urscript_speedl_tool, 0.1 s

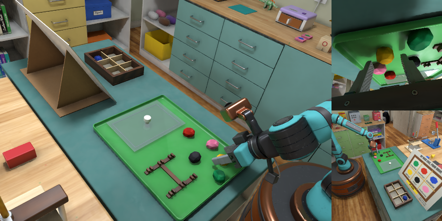R 238 569 509, -44 80 41, -68 0 -73, 54. Base. Camera 600, 8 63 77, 99 -12 0

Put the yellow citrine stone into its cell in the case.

speedl(in_tool([0.000, 0.000, 0.000, 0.00, 0.00, 0.00]), a=5)
rq_move(222)
set_base([0.000, 0.000, 0.00])
